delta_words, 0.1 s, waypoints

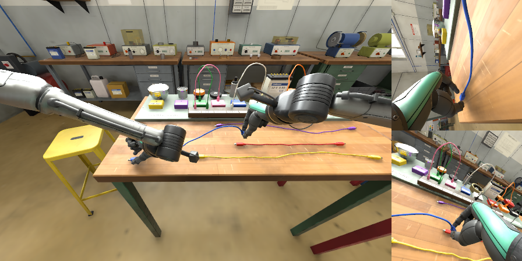R 162 276 330, -17 98 13, 18 -10 98, 2, tips 13 32 125, 16 54 126, 7 44 67, -10 41 60, -22 41 54. L -199 341 277, -69 71 -12, 22 6 -97, 11, tips 15 -29 124, 16 -65 125, 6 -44 74, -10 -41 66, -21 -39 60. Base. Head 0 27. Camera 1222, 0 64 77, 100 0 0

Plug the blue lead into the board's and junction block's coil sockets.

R right 0 tipright 1 close 2t502507498i501493498m500501499r500501499l500500500 L right 1 down 5 cw 1 close 4t500496500i500503500m500500500r500500500l500500500 B500500500
